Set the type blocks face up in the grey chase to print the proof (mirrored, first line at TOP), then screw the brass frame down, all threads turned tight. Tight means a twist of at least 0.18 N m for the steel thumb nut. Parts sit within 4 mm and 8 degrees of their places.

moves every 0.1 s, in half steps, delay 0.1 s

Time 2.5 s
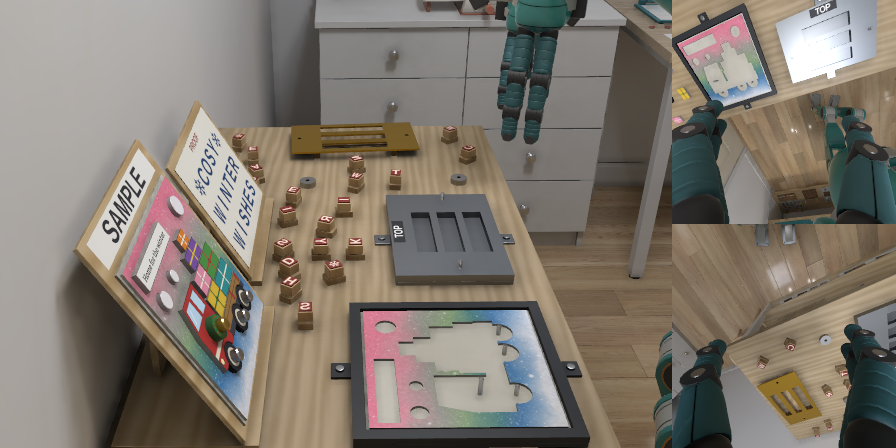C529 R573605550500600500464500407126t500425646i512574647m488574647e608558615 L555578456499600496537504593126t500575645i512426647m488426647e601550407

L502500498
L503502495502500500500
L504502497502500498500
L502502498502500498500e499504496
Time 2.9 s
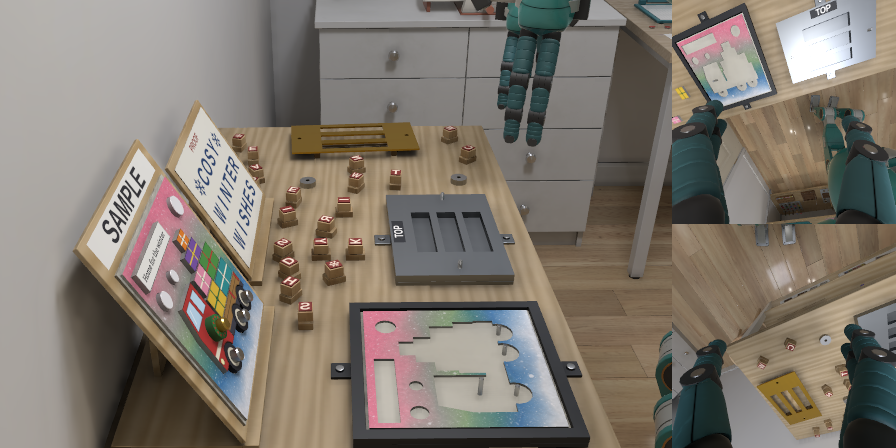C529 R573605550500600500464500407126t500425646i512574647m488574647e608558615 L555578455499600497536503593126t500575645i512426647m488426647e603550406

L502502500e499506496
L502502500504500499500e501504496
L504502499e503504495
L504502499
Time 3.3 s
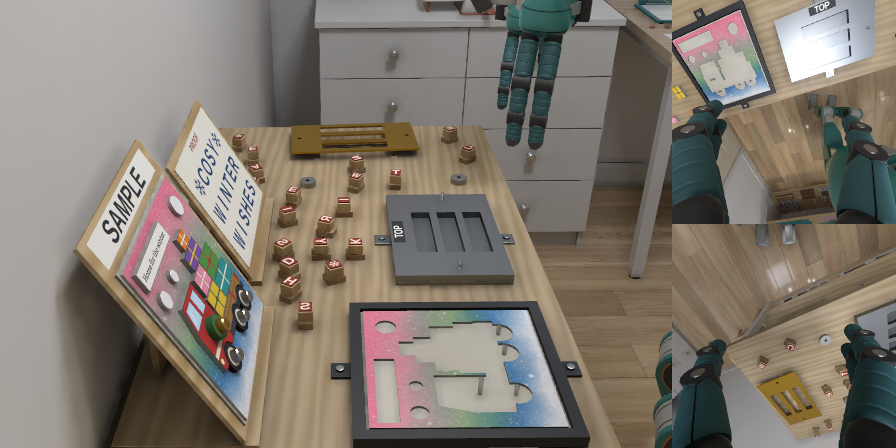C529 R573605550500600500464500407126t500425646i512574647m488574647e608558615 L556579455500600499536501593126t500575645i512426647m488426647e603551405

L502504500502500498500
hold
L502502500
hold
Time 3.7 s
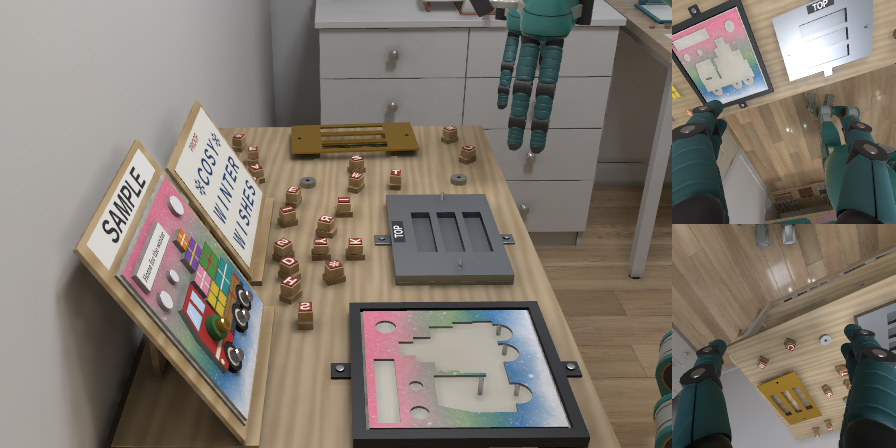C529 R573605550500600500464500407126t500425646i512574647m488574647e608558615 L556579455501600500536500593126t500575645i512426647m488426647e603551405

L502502500502500500500
hold
hold
hold
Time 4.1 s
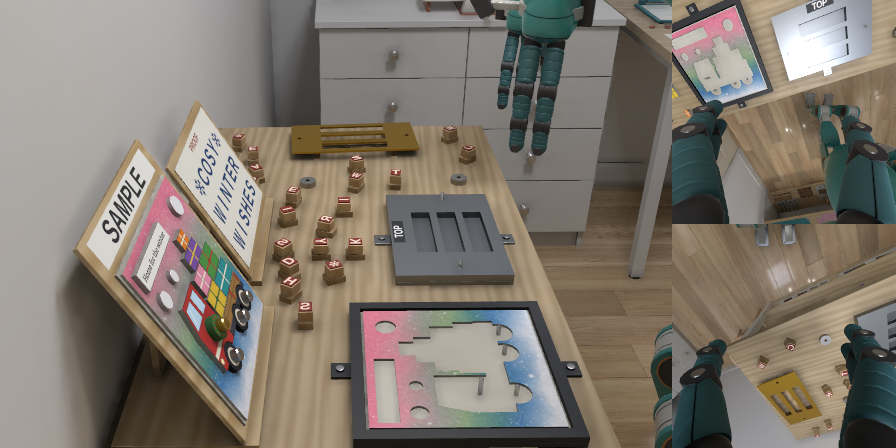C529 R573605550500600500464500407126t500425646i512574647m488574647e608558615 L557580455501600501536499593126t500575645i512426647m488426647e604551405

B501500502
B505500510
B511500524
B518500538
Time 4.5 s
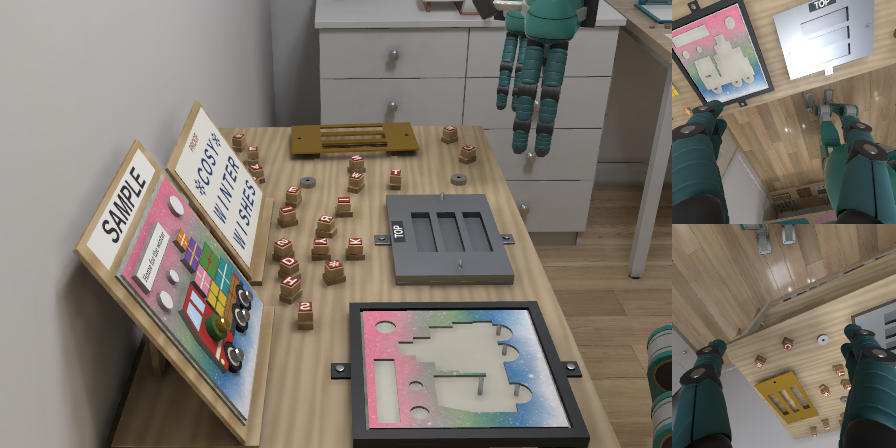C529 R570604547500600500467500406126t500425646i512574647m488574647e603558613 L557579452501600501533499594126t500575645i512426647m488426647e606551403

B525500549
B530501560
B533501567
B535502572
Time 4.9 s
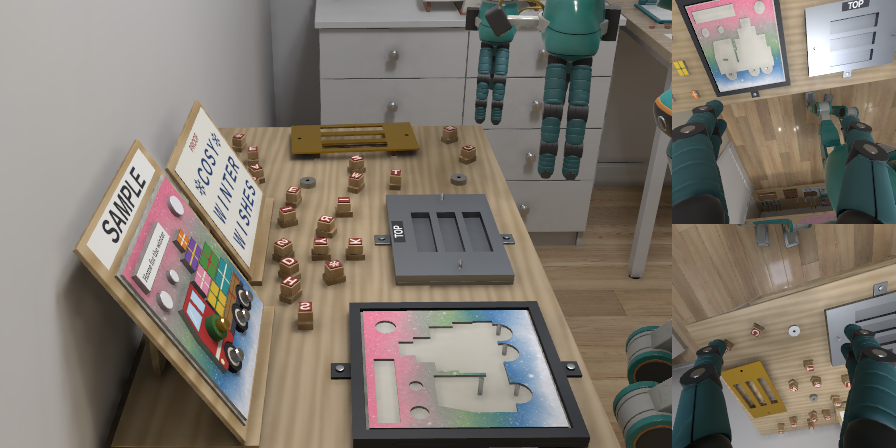C529 R553605529500600500487500401126t500425646i512574647m488574647e577558602 L559580433501600501513499599126t500575645i512426647m488426647e616551396

B536502573
B535502573
L500500500 B534501570
B530501563
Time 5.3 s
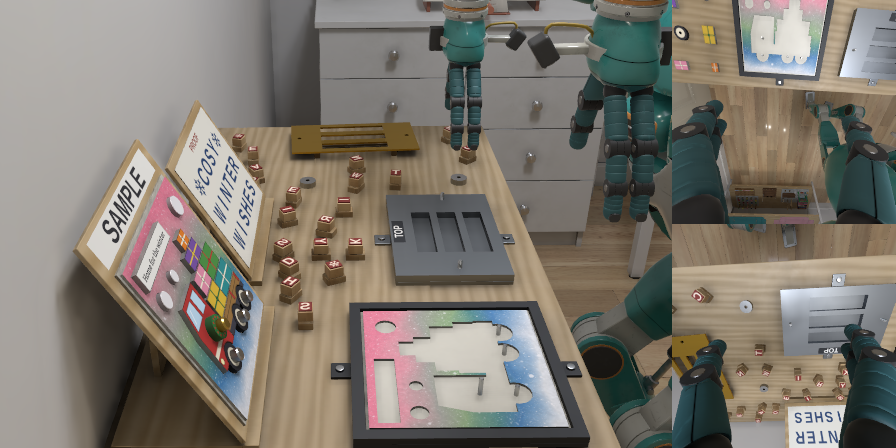C529 R540605506500600501508500400126t500425646i512574647m488574647e547558582 L566580414501600501492499600126t500575645i512426647m488426647e629551390

B526501554
B520501542
B514500530
B507500515
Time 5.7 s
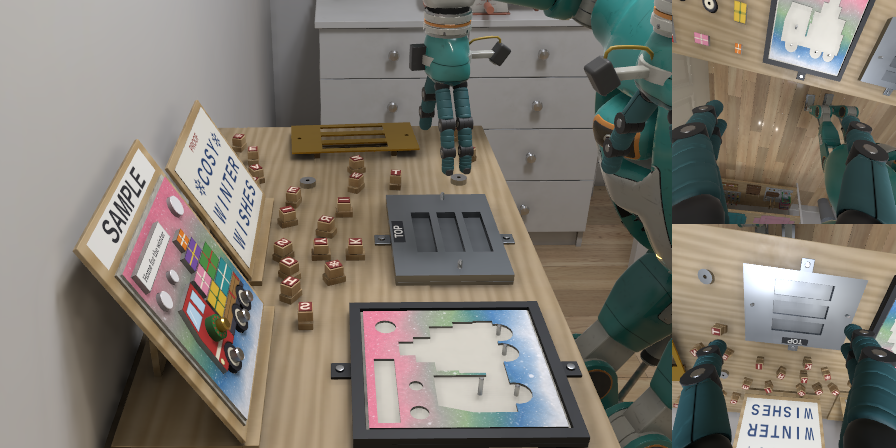C529 R535605493500600501520501402126t500425646i512574647m488574647e531558567 L572580404501600501480499598126t500575645i512426647m488426647e639551387

hold
hold
hold
hold
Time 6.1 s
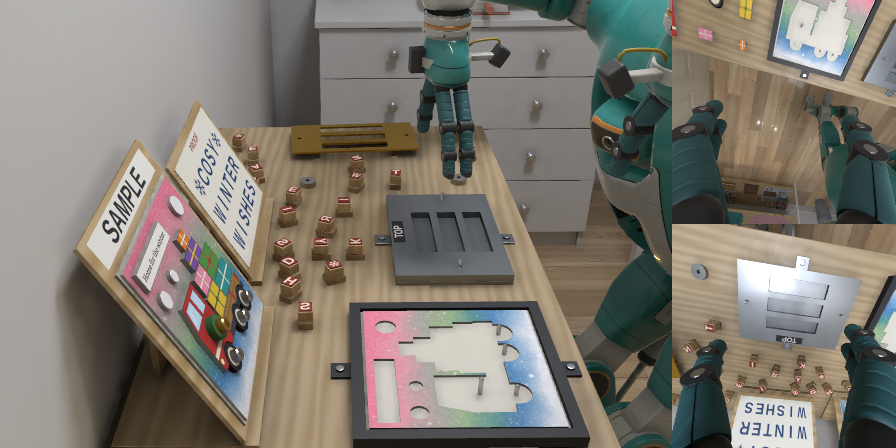C529 R535605493500600500520500402126t500425646i512574647m488574647e530558566 L572580404500600501480499598126t500575645i512426647m488426647e639551387

hold
R488502512500504500500t500508500i500492500m500492500 L491512516500514500500t500492500i500509500m500509500
R474504527500508502500t500512500i500488500m500488500 L481526534500530500500t500488500i500512500m500512500
R455508546500514502500t500511500i500489500m500489500 L469542554500550500500t500489500i500511500m500511500
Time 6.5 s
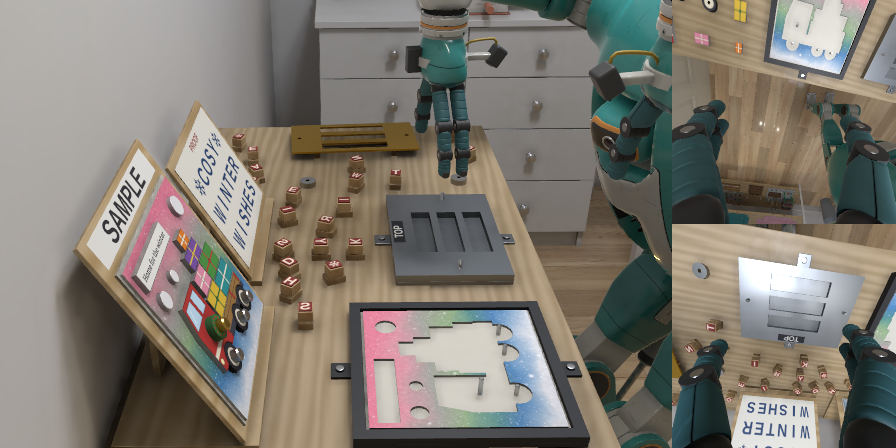C529 R532605495500600500517501401117t500432646i512566647m488566647e530558569 L570582407501600501491499600117t500568646i512434647m488434647e637551387

R441510559501518504500t500509499i500490499m500490499 L457556570498566502500t500491499i500511499m500511499
R431510569501520504500t500507500i500489500m500489500 L449568584498578502500t500493500i500511500m500511500
R426512576501522504500t500506500i500489500m500489500 L448572590500584500500t500494500i500511500m500511500
R422512580499524504500t500506500i500488500m500488500e504502570 L447574592500588500500t500494500i500512500m500512500
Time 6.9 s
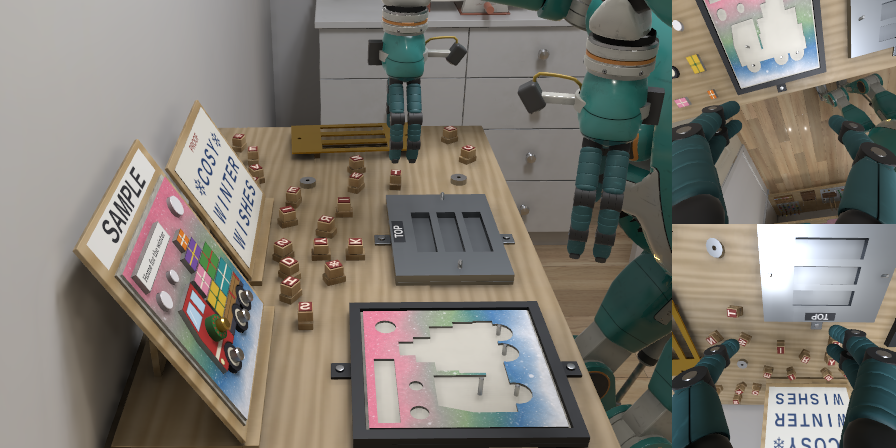C529 R518607510497600501502501400094t500442646i512553647m488553647e529561582 L560596425501600500546499589094t500558646i512447647m488447647e623552387

R420512581499526504500t500507500i500489500m500489500 L446572590500586502500t500493500i500512500m500512500
R420512581499526506500t500507500i500489500m500489500 L453564581500576502500t500492500i500512500m500512500e414518517
R420514581501524506500t500508500i500488500m500488500 L461554570500564502500t500492500i500512500m500512500
R420512581501524504500t500508500i500488500m500488500 L472536547500546502500t500491500i500512500m500512500
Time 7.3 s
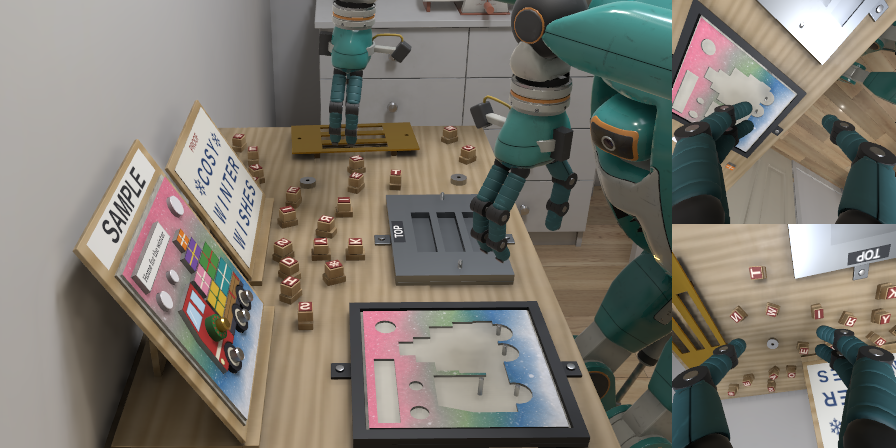C529 R498610530494600501481500402070t500452646i512538647m488538647e530562596 L549611444500600500589500545069t500548646i512463647m488463647e604557390

R420512581499524504500t500509500i500488500m500488500 L483524529500528500500t500491500i500512500m500512500
R420512581499524506500t500509500i500488500m500488500 L492510514500512500500t500491500i500512500m500512500
R422512580499524506500t500510500i500490500m500490500 L498502502t500489500i500505500m500505500
R422512578499526506500t500512500i500494500m500494500e508504523 Lt500488500i500505500m500505500
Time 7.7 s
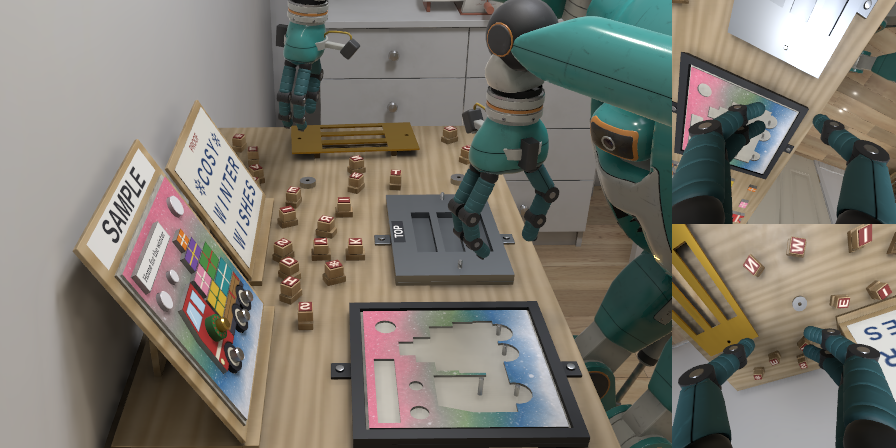C529 R481613547490600502463498407045t500463646i512525647m488525647e532564604 L548614447500600500593500537046t500537646i512474647m488474647e599559391

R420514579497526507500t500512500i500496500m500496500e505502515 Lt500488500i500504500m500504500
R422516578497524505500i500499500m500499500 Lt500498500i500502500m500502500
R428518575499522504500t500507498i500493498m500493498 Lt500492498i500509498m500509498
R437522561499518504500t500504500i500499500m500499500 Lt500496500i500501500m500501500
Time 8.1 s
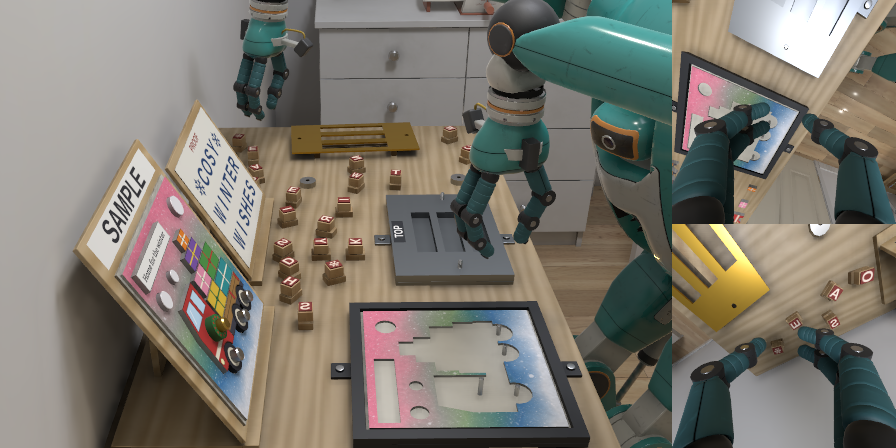C529 R464617564488599502447495415030t500474645i512521646m488521646e533566606 L548614446500600500593500537031t500527645i512479646m488479646e599558391

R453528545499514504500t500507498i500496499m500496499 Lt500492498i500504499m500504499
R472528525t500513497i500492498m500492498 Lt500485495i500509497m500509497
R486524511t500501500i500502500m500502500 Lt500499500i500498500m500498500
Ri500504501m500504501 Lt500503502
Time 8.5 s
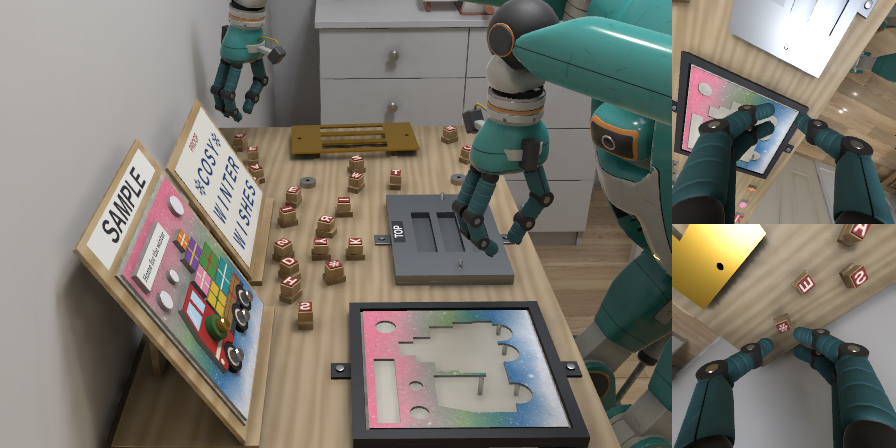C529 R459622569487599502444494418017t500482643i512516645m488516645e532569604 L548614446500600500593500537016t500517642i512484645m488484645e599558391

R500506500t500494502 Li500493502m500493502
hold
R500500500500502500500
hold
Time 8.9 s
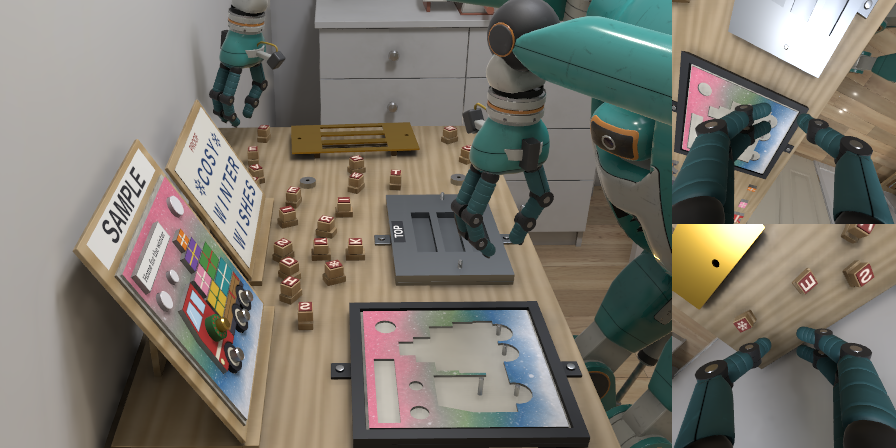C529 R459623569486599502443494418028t500477645i512522647m488522647e532570604 L548614446500600500593500537029t500523646i512478646m488478646e599558391

hold
hold
R502486502
R508472509500498498500
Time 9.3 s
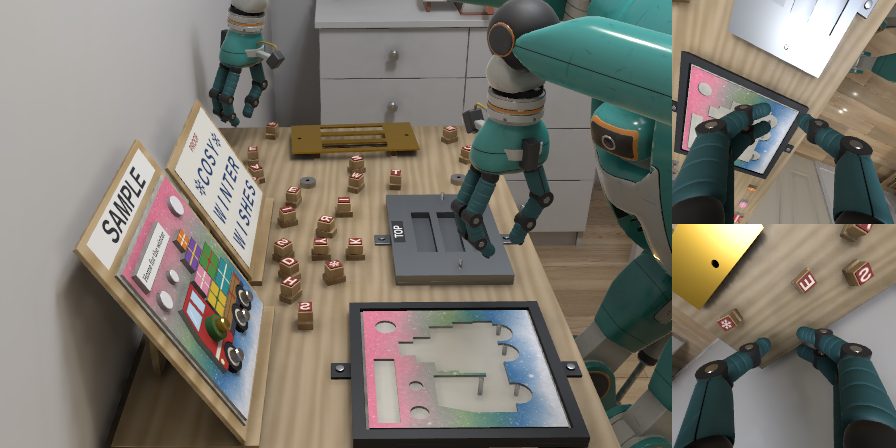C529 R459620569486599502443494418028t500477645i512522647m488522647e532569604 L548614446500600500593500537029t500523646i512478646m488478646e599558391

R521470527498496490500
R534482543497496484500
R536504547495496483500
R531524537495496485500
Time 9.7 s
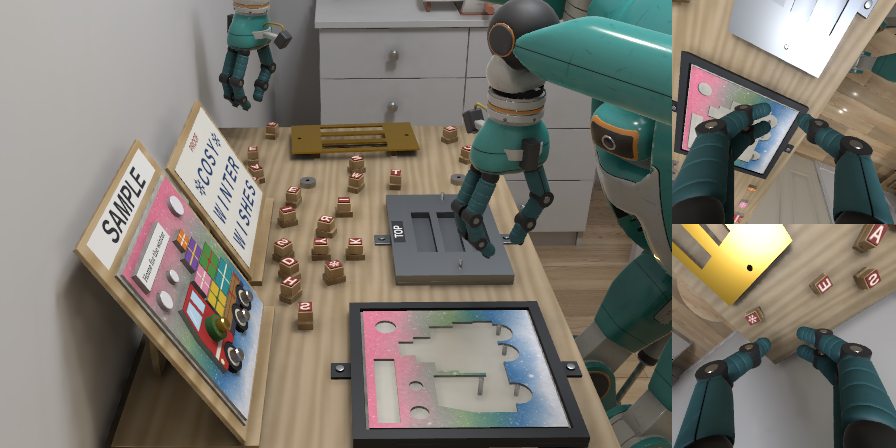C529 R465618576496600499445497417028t500477645i512522647m488522647e534568610 L548614446500600500593500537029t500523646i512478646m488478646e599558391

R518528521
R505522507500498498500
hold
R500504500
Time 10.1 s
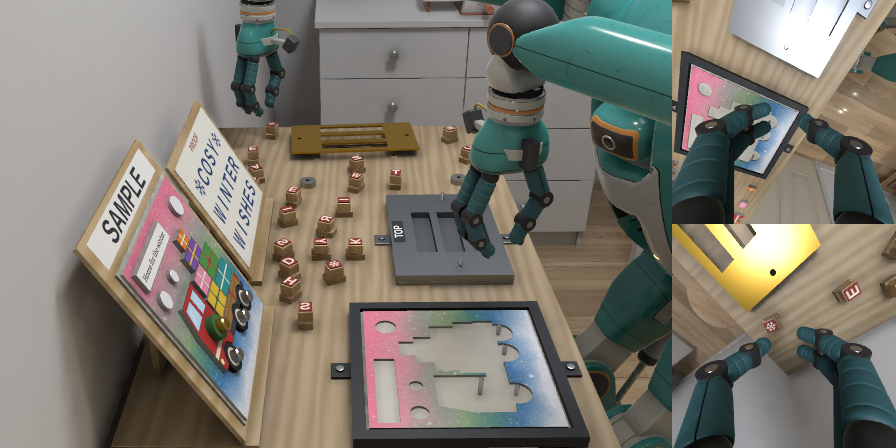C529 R467622579499600498446498416028t500477645i512522647m488522647e535570613 L548614446500600500593500537029t500523646i512478646m488478646e599558391

hold
hold
hold
R500482500500506498500e499486496
R500464500500516498500e501476494
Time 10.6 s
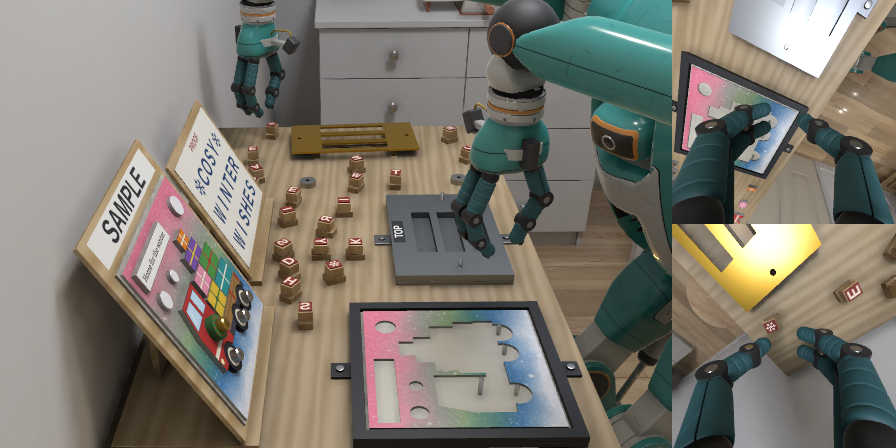C529 R467622579499600498446498416028t500477645i512522647m488522647e535569612 L548614446500600500593500537029t500523646i512478646m488478646e599559391

R502466500500538500500
R502480502500560500500
R505498503502574498500
R503498504502582498500
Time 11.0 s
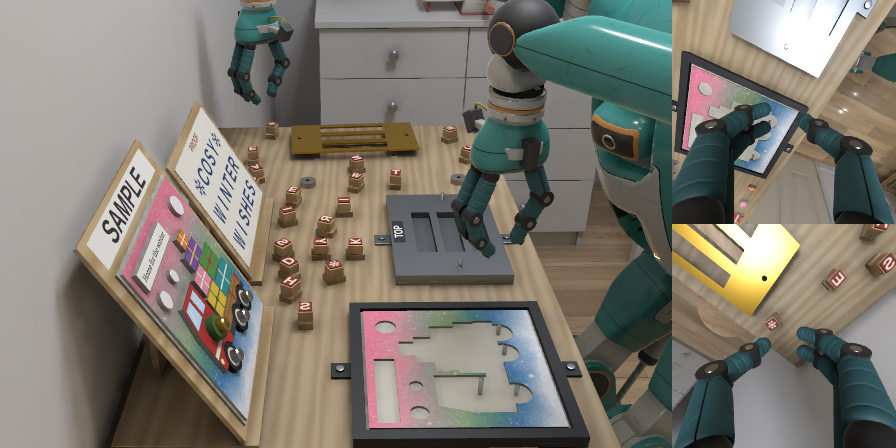C529 R468617580500600499421499439028t500477645i512522647m488522647e535566612 L548614446500600500593500537029t500523646i512478646m488478646e599558391

R502500502500586498500
R504500501500586500500e501492504
R504500501502584500500
R504498501502584500500
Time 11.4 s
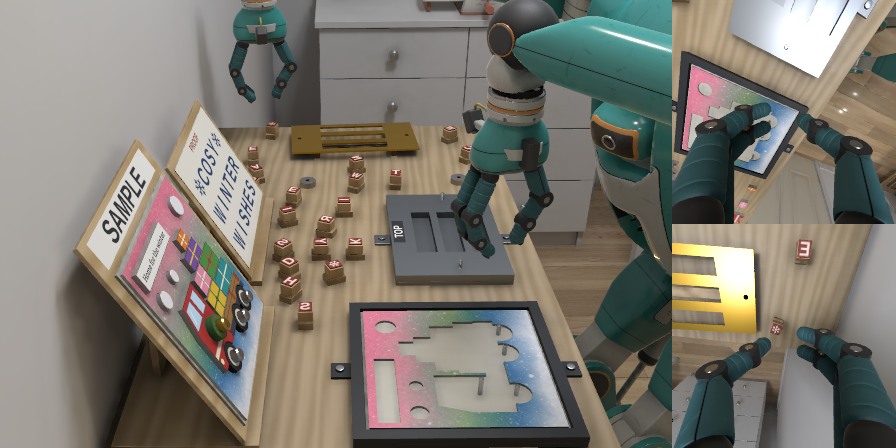C529 R469617580500600500400500498028t500477645i512522647m488522647e536566613 L548614446500600500593500537029t500523646i512478646m488478646e599559391

R504500501500584500500
R505500503500586500500
R503500504500586500500
R503500504500584500500e503494504
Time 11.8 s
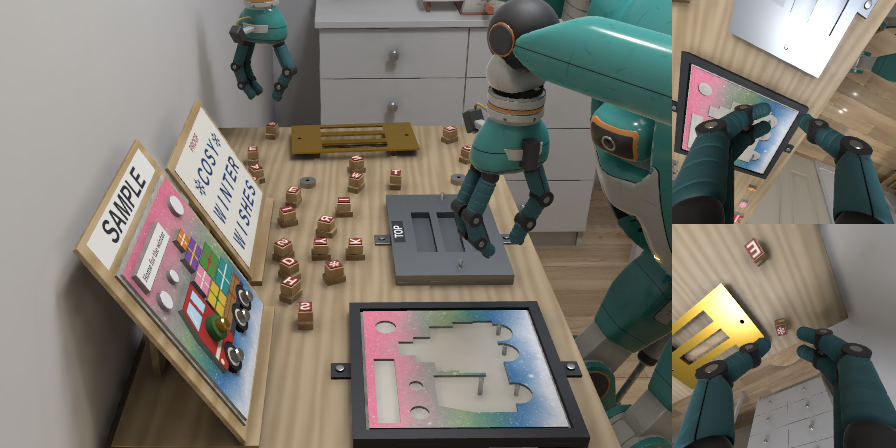C529 R470616581500600501424500564028t500477645i512522647m488522647e536566614 L548614446500600500593500537029t500523646i512478646m488478646e599558391

R504500501502584500500
R504502501502582500500
R502512502500574500500
R503522504500560500500
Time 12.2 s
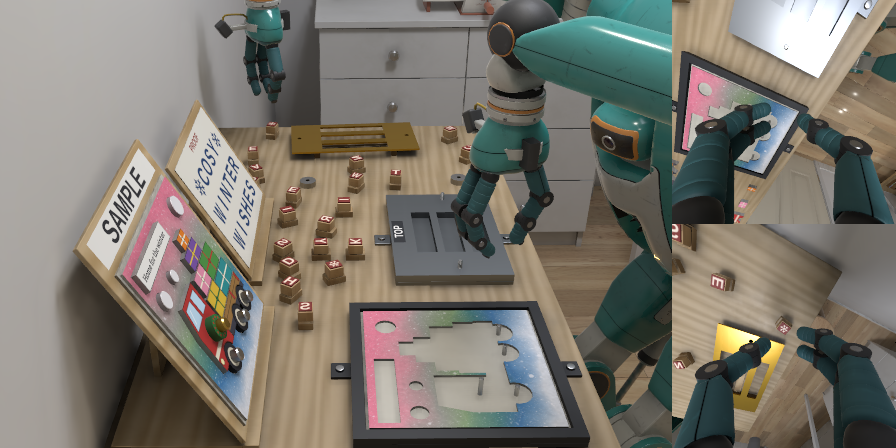C529 R470617581501600502467499594028t500477645i512522647m488522647e536566614 L548614446500600500593500537029t500523646i512478646m488478646e599558391

R502528502500536500500
R502526500500516500500
R500516500
hold
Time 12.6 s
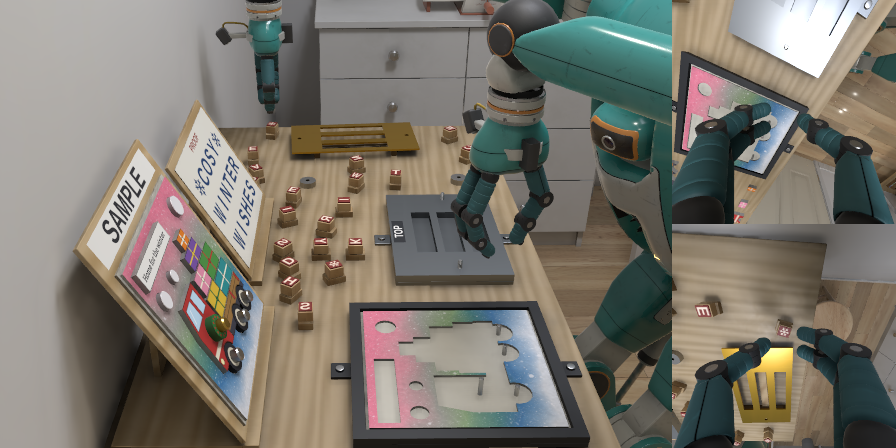C529 R471622581501600501490499600028t500477645i512522647m488522647e536568615 L548614446500600500593500537029t500523646i512478646m488478646e599558391

hold
hold
hold
R498514498e500498498
R496528499
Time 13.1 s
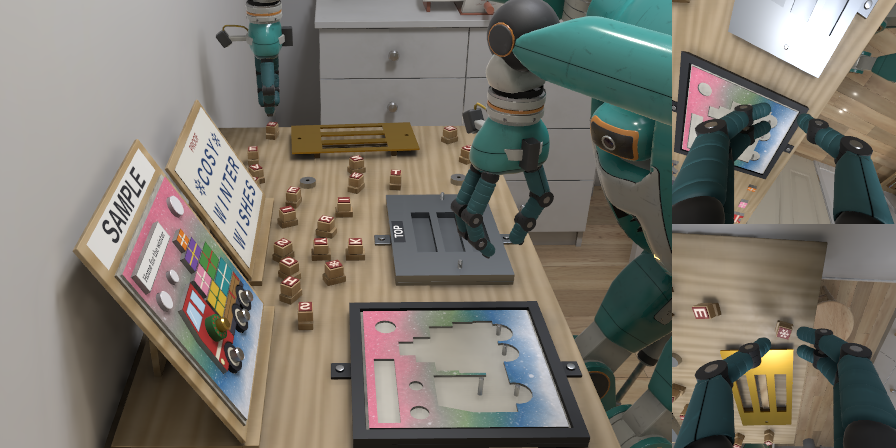C529 R471624581501600501490499599028t500477645i512522647m488522647e536568615 L548614446500600500593500537029t500523646i512478646m488478646e599558391

R498534500
R498534500
R498528500500498502500
R500520500
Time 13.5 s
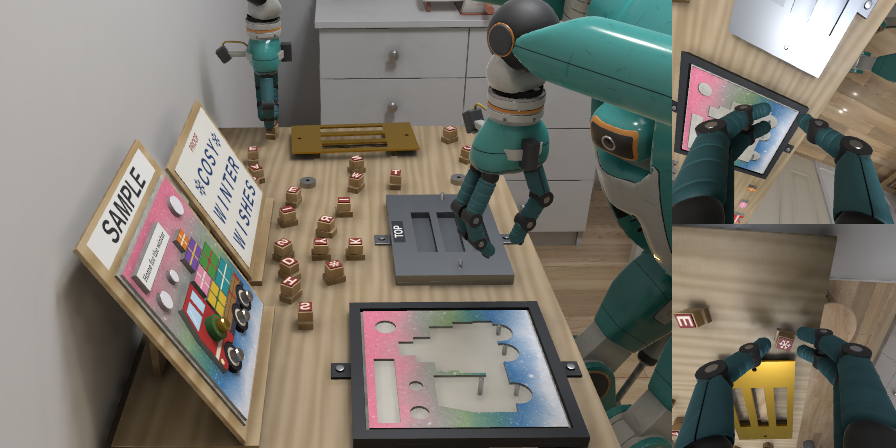C529 R470631581500600502489499599028t500477645i512522647m488522647e536571615 L548614446500600500593500537029t500523646i512478646m488478646e599558391

R500510500500500500500
R500504500
hold
hold
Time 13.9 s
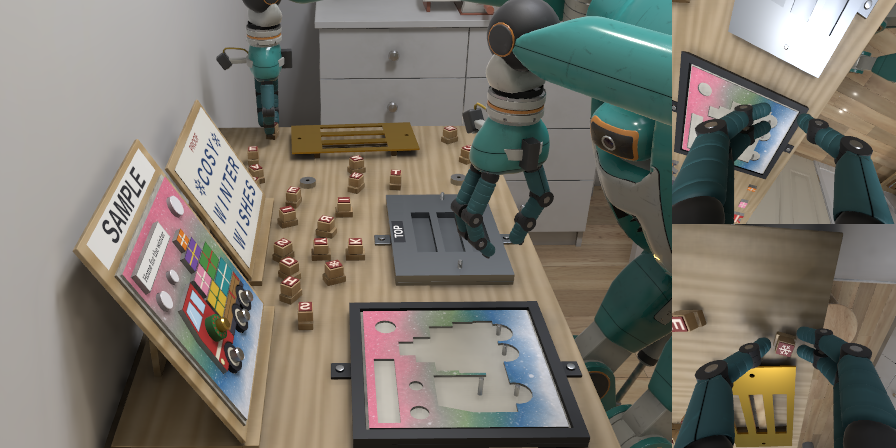C529 R470632581500600502489499599028t500477645i512522647m488522647e536571615 L548614446500600500593500537029t500523646i512478646m488478646e599558391

hold
Rt500505500i500495500m500495500
hold
Rt500505500i500495500m500495500
Rt500503499i500498499m500498499
Rt500510496i500492497m500492497
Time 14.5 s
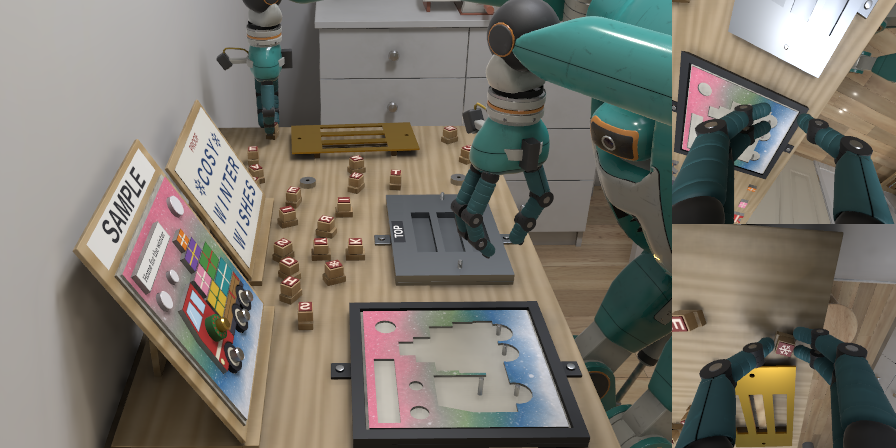C529 R470632581500600502489499599018t500482645i512517646m488517646e536571615 L548614446500600500593500537029t500523646i512478646m488478646e599558391

Rt500503499i500497499m500497499
Rt500508497i500494498m500493498
Rt500512495i500492497m500488496
R500488500t500513495i500491497m500487496 L501500492
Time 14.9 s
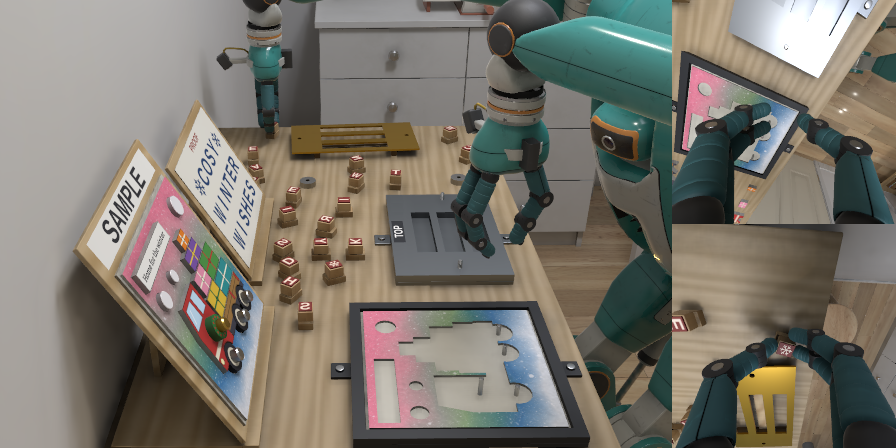C529 R470632581500600502489499599010t500486644i512510644m488517646e536571615 L548614446500600500593500537029t500523646i512478646m488478646e599558391

R500470500t500511496i500494498 L500500478
R503448495500498500500t500508497i500499500m500488496 L500500462
R508432488500494500500t500505499i500502502m500489497 L499500449
R524438463500480502500t500502499i500504502m500491497 L500500451
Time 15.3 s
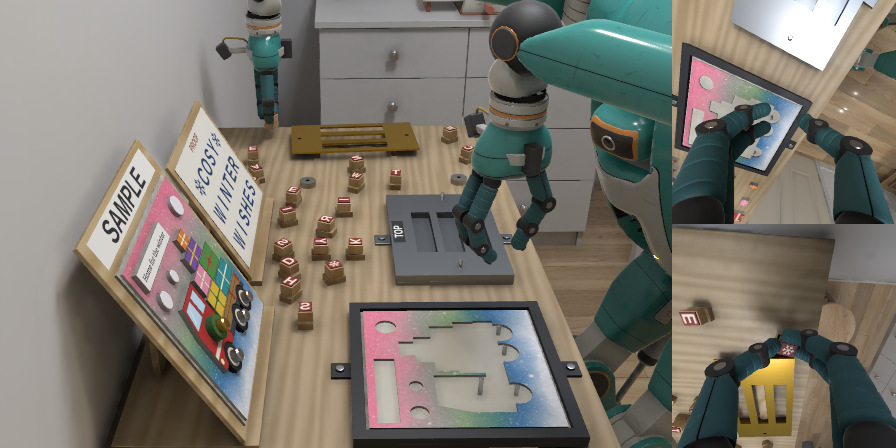C529 R471624581500600501488499599007t500488643i512506642m488518647e536567615 L548614440500600500593500537029t500523646i512478646m488478646e604558389

R549460431501460504500t500500501i500505502m500493498e507474507 L500500465
R567482407501444506500t500499500i500505501m500494498 L501500482
R574494398503440506500t500499501i500505502m500495499
R576500396503438506500m500496499 L500500498
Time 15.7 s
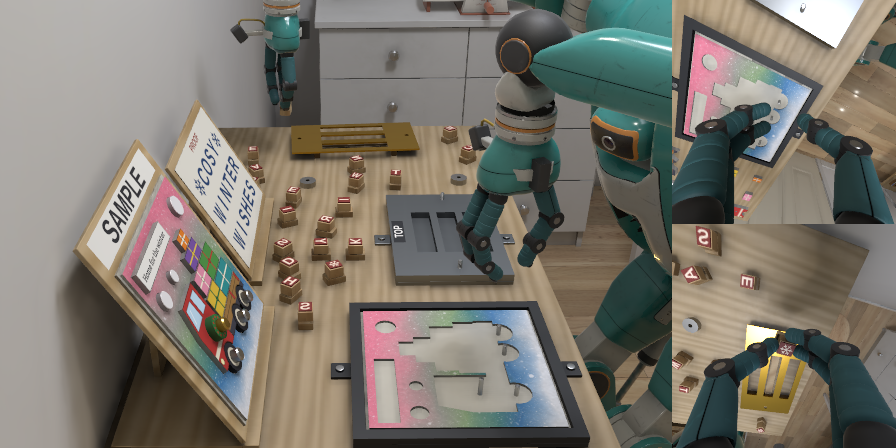C529 R482616565496600502457497590012t500484645i512511645m488516647e537564615 L548614434500600500593500537029t500523646i512478646m488478646e607558388

R576502396503438506500i500503501m500497499
R576502396503438506500t500501499m500498499e484496464
R574500396503438506500m500499499e482490454
R576500396505438507500
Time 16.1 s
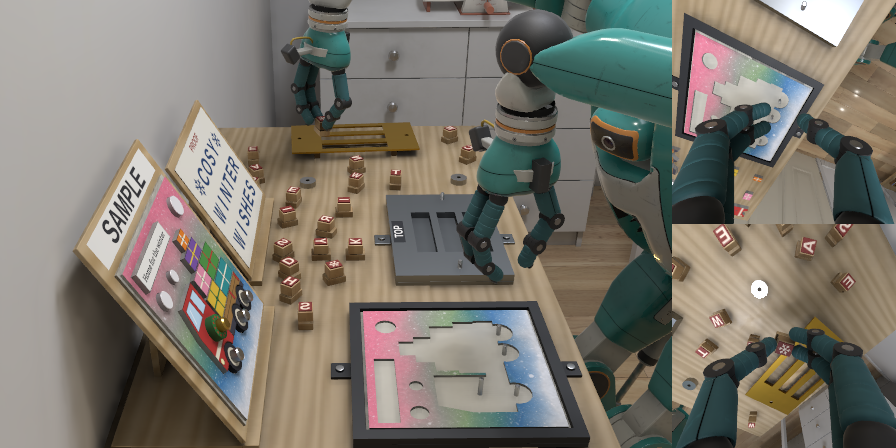C529 R500616539489599501418491556015t500483645i512514646m488516646e534563608 L548614434500600500593500537029t500523646i512478646m488478646e607558388

R576502396507438507500m500498499
R576500396507438507500t500504499i500498500m500495499
R576500396509440505500t500507498i500496499m500494498
R576500396509440507500m500493498e487490401
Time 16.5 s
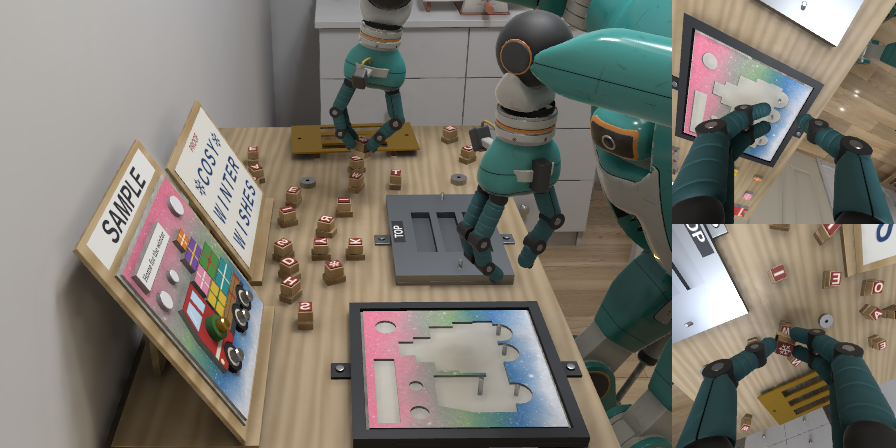C529 R517617516484599501402484512013t500484645i512513646m488516646e529562590 L548614434500600500593500537029t500523646i512478646m488478646e607558388

R574500396509440507500m500494498e494488395
R565510408509446507500t500503499i500499500m500495499e500496403
R552530426507456505500t500502500i500501501m500496499
R533540454505472503500t500501500i500502501
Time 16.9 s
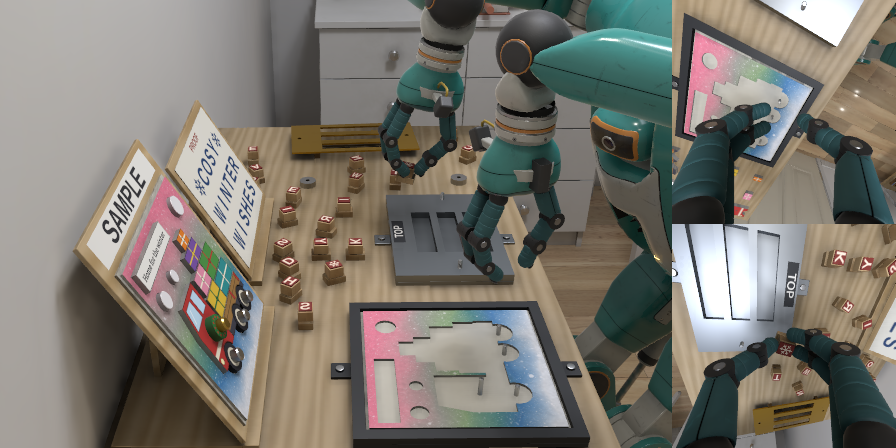C529 R531619497479598500406480471012t500485645i512511645m488516647e529562570 L548614434500600500593500537029t500523646i512478646m488478646e607558388

R515536481t500501500i500503501m500497499
R505524495500498500500t500500499
R500510500
hold
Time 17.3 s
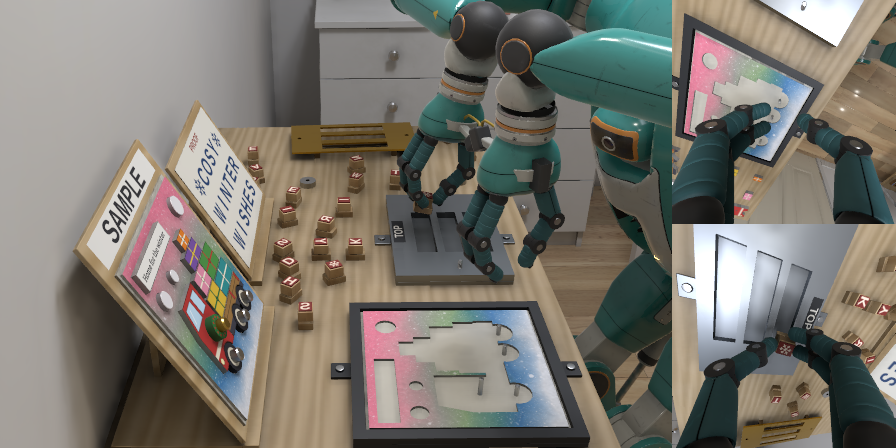C529 R533625494478598500408479466014t500484645i512513646m488516647e529565566 L548614434500600500593500537029t500523646i512478646m488478646e607558388

Rt500501500i500501500
R500500500t500503500i500499500m500496499
Rt500504499i500498499m500495499
Rm500496499
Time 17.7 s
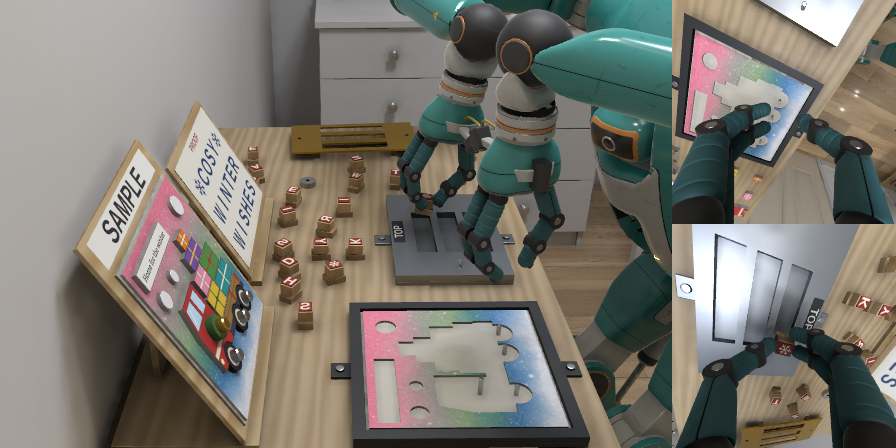C529 R533625494478598500408479466014t500484645i512514646m488516646e529565567 L548614434500600500593500537029t500523646i512478646m488478646e607558388

Rt500503499i500499500
Rt500502500i500501500m500497499
R499504506498498500500t500501500
R499510516498494498500t500501500m500498499
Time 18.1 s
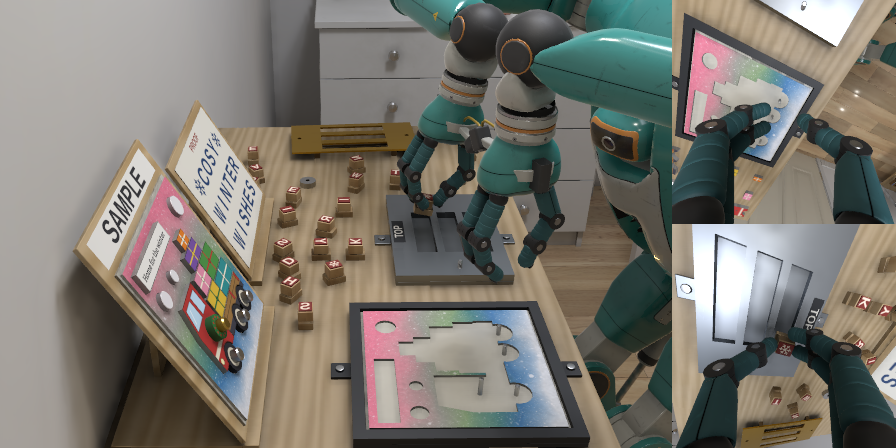C529 R533625494478598500408479466013t500484645i512513646m488516647e528565567 L548614434500600500593500537029t500523646i512478646m488478646e607558388

R497514519498494498500
R496510515i500501501
R499508508500498500500
R499508504t500501500m500498500
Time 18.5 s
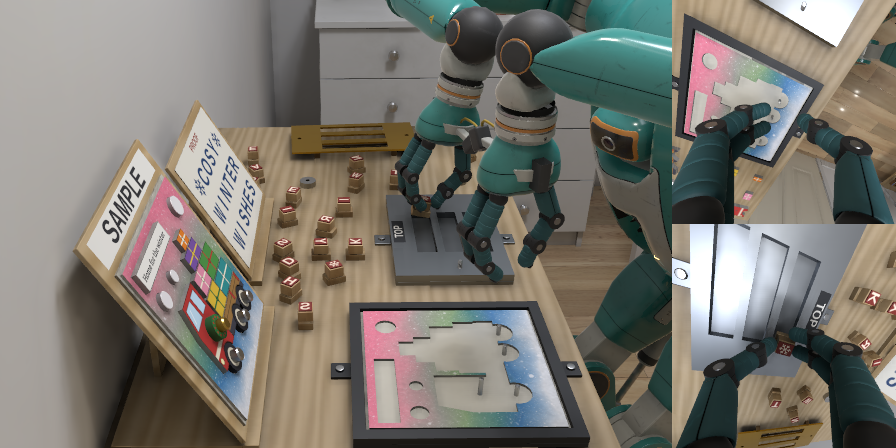C529 R532628498479598498409479463015t500484646i512514646m488516647e528567571 L548614434500600500593500537029t500523646i512478646m488478646e607558388

R500508500
R502504500500500498500
R502502500500500488500
R496500501500500476500
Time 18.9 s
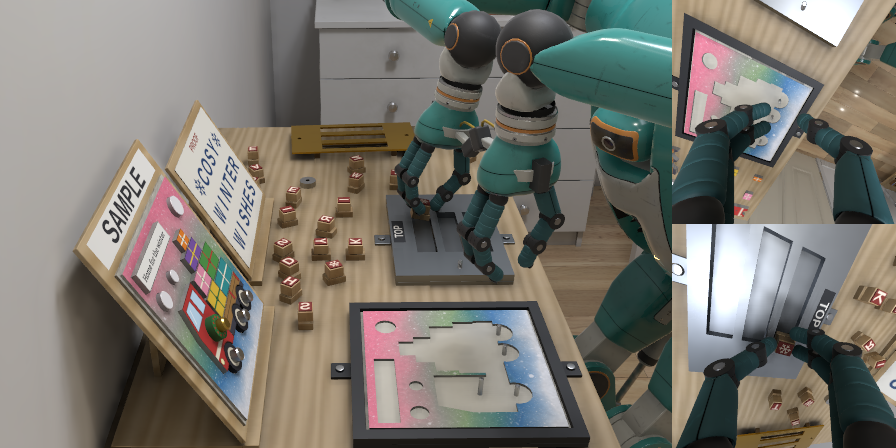C529 R533629498480598498409481463015t500483646i512514647m488516647e528568572 L548614434500600500593500537029t500523646i512478646m488478646e607558388

R492500501500500474500
R492504501501500482500
R496508503500500490500
R499510504
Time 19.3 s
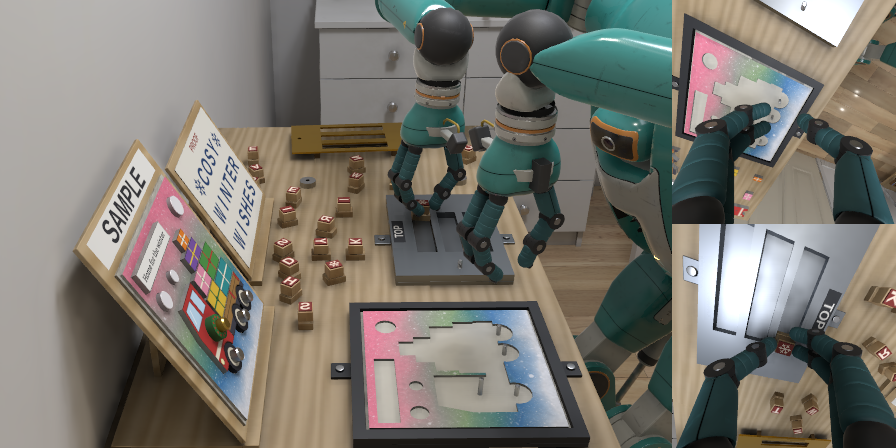C529 R532630498497600498407496463015t500483646i512514647m488516647e527571574 L548614434500600500593500537029t500523646i512478646m488478646e607558388

hold
hold
R500502500
hold
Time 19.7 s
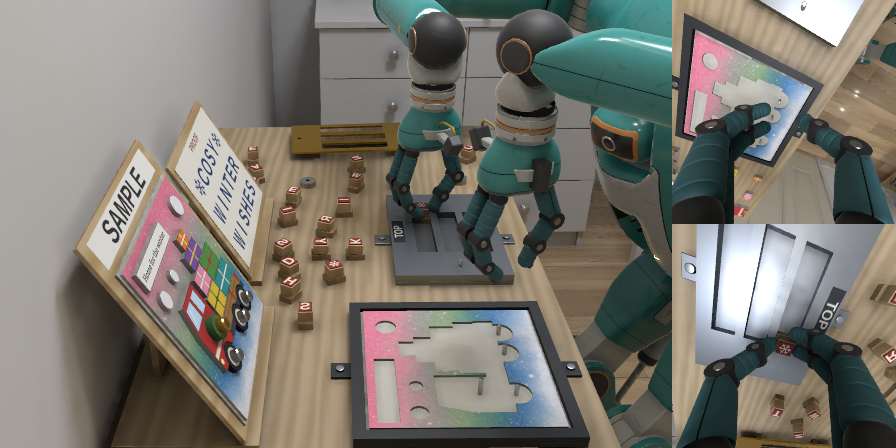C529 R532630498497600498407497463015t500483646i512514647m488516647e527571574 L548614434500600500593500537029t500523646i512478646m488478646e607558388

hold
R500500500
hold
Rt500501500m500499500
Rt500500499m500499500
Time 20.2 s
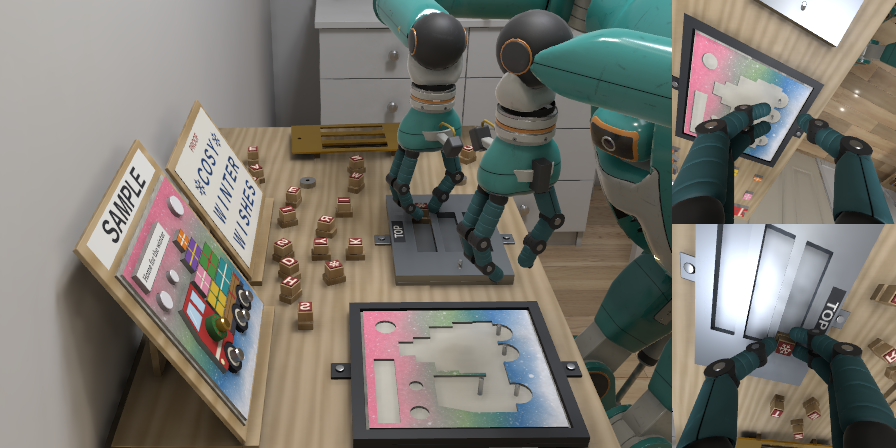C529 R532630498497600498407497463015t500483646i512514647m488516647e527571574 L548614434500600500593500537029t500523646i512478646m488478646e607558388

Rt500498500i500502500m500502500
Rt500497500i500503500m500503500
Rt500497500i500504500
hold
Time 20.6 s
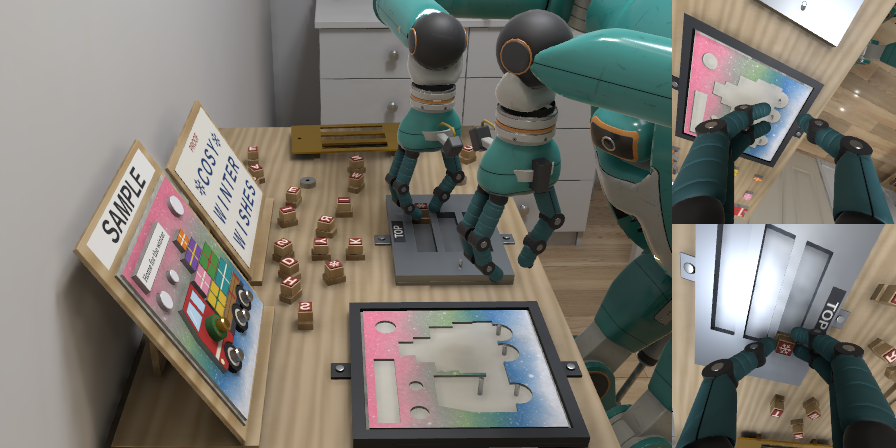C529 R532630498497600498407497463021t500480646i512518647m488519647e527571574 L548614434500600500593500537029t500523646i512478646m488478646e607558388

Rm500500499
hold
R500490500t500501500
R500472500
R495450509 L502500510
